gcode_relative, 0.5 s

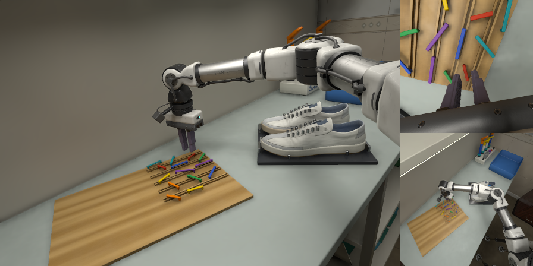R 842 -124 854, 1 0 -100, 98 20 1, 19. Base. Camera 261 297 1212, 71 -58 -40, -67 -72 -14

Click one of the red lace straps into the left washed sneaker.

G91 G1 X-0.8 Y-3.7 Z-20.9 A0.1 B0.7 C-0.5 S19.2
